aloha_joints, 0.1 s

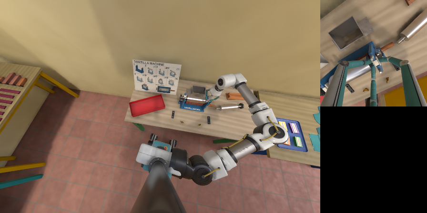R joints 112 52 -112 85 -79 84 -5, 580 -278 151, 0 0 -100, -80 -60 0, 18, tips 0 -12 198, 20 12 199, -10 5 197. Torso joints 319. Base. Camera 83 6 1018, 34 11 -93, 28 -96 -1
[1.948, 0.901, -1.948, 1.491, -1.372, 1.463, -0.095, 0.10, 0.000, -0.012, 0.198, 0.020, 0.012, 0.199, -0.010, 0.005, 0.197, 0.319, 0.000, 0.000, 0.000]

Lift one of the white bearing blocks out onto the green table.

[1.948, 0.901, -1.948, 1.493, -1.372, 1.462, -0.093, 0.01, 0.000, -0.010, 0.197, 0.010, 0.006, 0.197, -0.007, 0.005, 0.197, 0.319, 0.000, 0.000, 0.000]
